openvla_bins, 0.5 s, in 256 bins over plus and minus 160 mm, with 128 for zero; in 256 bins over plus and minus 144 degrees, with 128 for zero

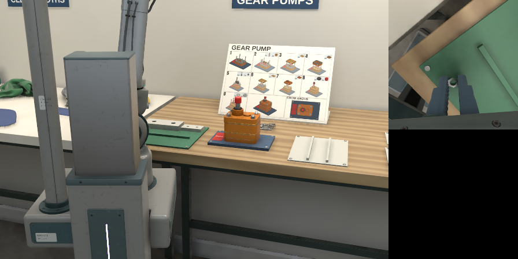R -207 6 1496, 2 95 31, 77 -21 61, 12. Camera 492, -1 -95 -31

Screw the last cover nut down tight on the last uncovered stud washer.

171 86 113 128 121 126 1
